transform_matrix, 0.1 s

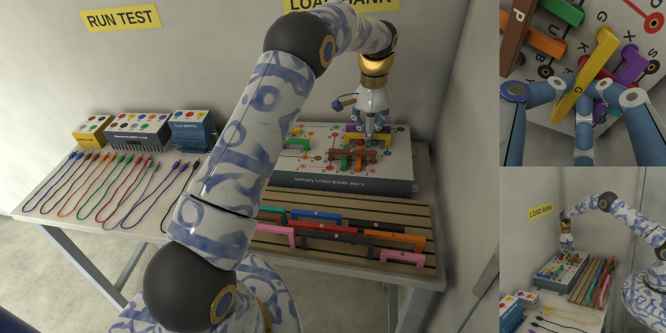R 627 -206 80, 1 2 -100, 100 1 1, 6, tips 0 -17 145, 4 6 145, -6 6 143. Base. Camera -96 -185 645, 68 31 -67, 27 -95 -17
matrix: -0.015 1.000 0.014 0.627 1.000 0.015 0.015 -0.206 0.015 0.015 -1.000 0.080; gripper: 0.006; thumb: 0.000 -0.017 0.145; index: 0.004 0.006 0.145; middle: -0.006 0.006 0.143
base: 0.000 0.000 0.000

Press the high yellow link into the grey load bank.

matrix: -0.014 1.000 0.016 0.627 1.000 0.014 0.013 -0.206 0.013 0.016 -1.000 0.080; gripper: 0.009; thumb: 0.000 -0.018 0.144; index: 0.006 0.007 0.145; middle: -0.008 0.007 0.143
